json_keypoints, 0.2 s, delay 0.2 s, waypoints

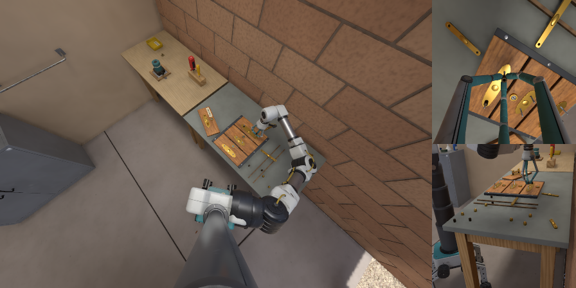R 584 -209 74, 0 0 -100, -82 58 0, 8, tips 0 -10 199, 9 6 199, -10 5 199. Base. Camera 34 3 1123, 35 8 -93, 21 -98 0
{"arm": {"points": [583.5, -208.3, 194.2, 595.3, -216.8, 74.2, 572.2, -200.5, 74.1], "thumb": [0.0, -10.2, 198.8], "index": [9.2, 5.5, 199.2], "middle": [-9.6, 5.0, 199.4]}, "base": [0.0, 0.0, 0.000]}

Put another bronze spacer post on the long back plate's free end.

{"arm": {"points": [583.1, -209.8, 191.8, 591.0, -215.8, 71.8, 574.5, -204.4, 71.8], "thumb": [0.0, -1.7, 196.0], "index": [-3.4, -1.0, 194.0], "middle": [5.7, -3.8, 193.3]}, "base": [0.2, 0.0, 0.000]}
